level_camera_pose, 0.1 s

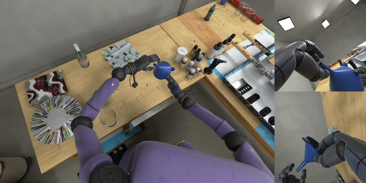R 212 685 403, -73 -61 32, -9 55 83, 0, tips 17 32 105, 26 46 106, 7 46 106. L 123 592 422, 72 60 35, -48 80 -36, 34, tips 17 -15 106, 26 -65 107, 7 -65 107. Camera 906, 5 91 40, 100 -5 0
R553671351427439532491555583000t500500500i500500500m500500500 L531648355572560535452580464034t500500500i500500500m500500500

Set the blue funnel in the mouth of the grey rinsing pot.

R552674350424442528493551586000t502517493i500488494m500494497 L526646353569566530447575460034
